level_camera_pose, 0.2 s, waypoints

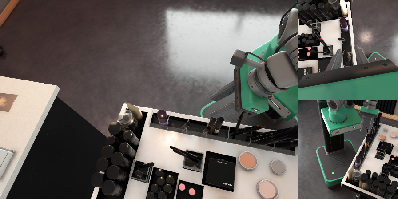R 98 532 237, -50 86 7, 15 1 99, 40. Camera 685, -14 88 45, 99 16 0
R525633309450586507515501599040

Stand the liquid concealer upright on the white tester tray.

R526634305447584511520500598040
